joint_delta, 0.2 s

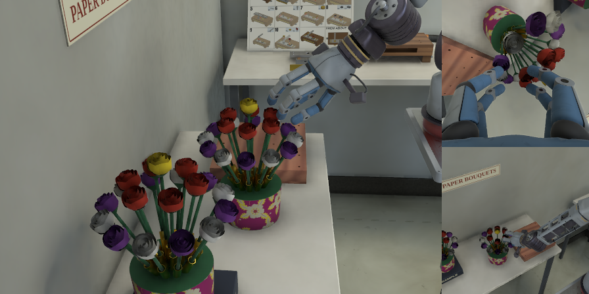R joints -49 8 134 -88 32 79, 714 281 183, 73 3 -68, 46 72 53, 39, tips 18 -27 146, 18 28 146, -18 27 146, -18 -28 146. Torso joints 370. Camera 705 1178 575, 14 -87 -47, -99 -13 -5

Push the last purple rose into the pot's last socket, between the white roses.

R502507500484500517502t500498501i500501500m500500500r500500500
